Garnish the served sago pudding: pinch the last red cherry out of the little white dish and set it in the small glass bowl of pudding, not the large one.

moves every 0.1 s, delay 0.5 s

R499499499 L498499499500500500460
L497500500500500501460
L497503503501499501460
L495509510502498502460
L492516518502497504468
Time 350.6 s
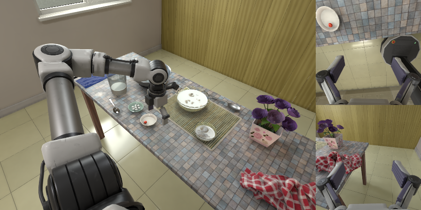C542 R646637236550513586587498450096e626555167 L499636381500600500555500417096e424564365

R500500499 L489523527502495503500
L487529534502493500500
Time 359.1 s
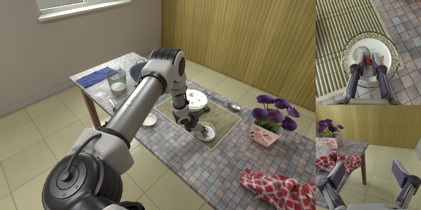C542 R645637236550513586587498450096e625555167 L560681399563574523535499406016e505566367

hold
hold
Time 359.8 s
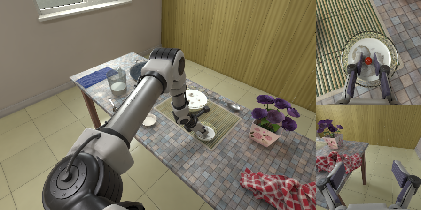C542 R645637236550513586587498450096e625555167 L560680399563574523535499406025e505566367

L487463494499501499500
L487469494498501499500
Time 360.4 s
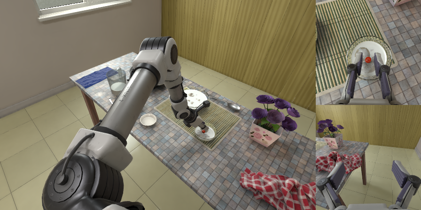C542 R645637236550513586587498450096e625555167 L557666398563574522534498406025e494554368

hold
hold
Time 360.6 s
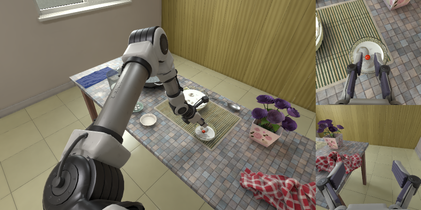C542 R646637236550512586587498450096e625555167 L555662397564574520534497406025e489551369

hold
hold
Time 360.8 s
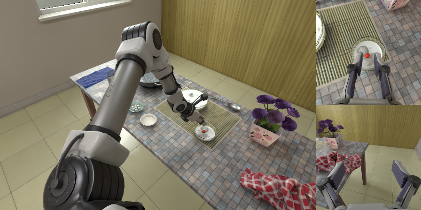C542 R646637236550513586587498450096e625555167 L554660397564574520534496406025e487550369

hold
hold
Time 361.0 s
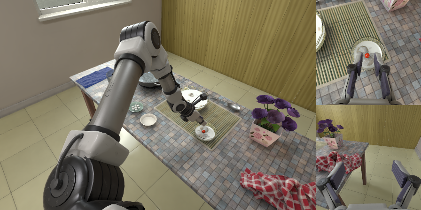C542 R646637236550513586587498450096e625555167 L554661397564574520534496406025e487550369

hold
hold
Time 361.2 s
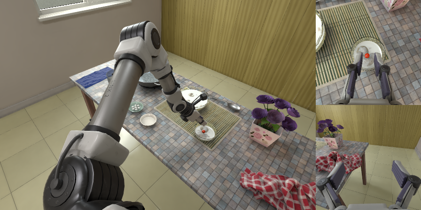C542 R645637236550513586587498450096e625555167 L554660397564574520534496406025e487550369

hold
hold
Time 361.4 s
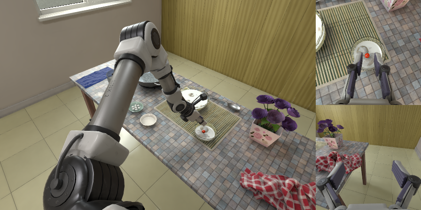C542 R646637236550513586587498450096e625555167 L554660397564574520534496406025e487550369

hold
hold
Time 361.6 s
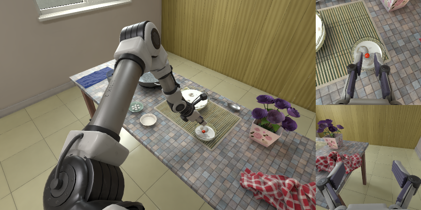C542 R646637236550513586587498450096e625555167 L554660397564574520534496406025e487550369

hold
hold
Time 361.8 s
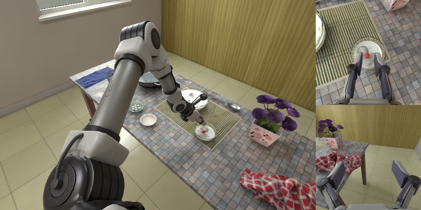C542 R646637236550513586587498450096e625555167 L554660397564574520534496406025e487550369

done
